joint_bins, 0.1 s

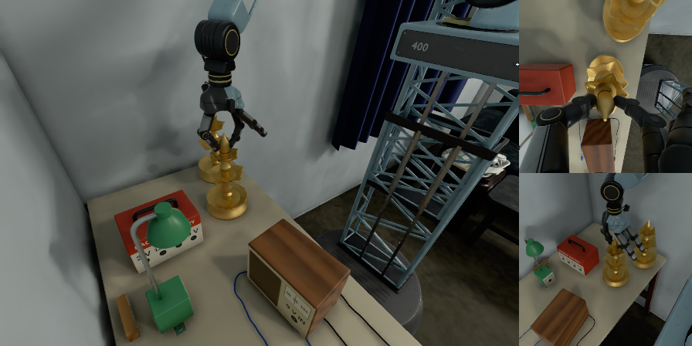R joints 78 69 51 111 -80 47 -154, 523 -370 1022, 0 1 -100, -100 8 0, 27, tips 0 -27 176, 30 124 157, 0 23 178, -30 125 157. Torso joints 814. Camera 862 206 1415, -51 -61 -61, -78 62 4

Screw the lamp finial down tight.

128 128 128 128 128 128 128 20 128 131 127 128 126 130 128 125 126 128 125 130 128
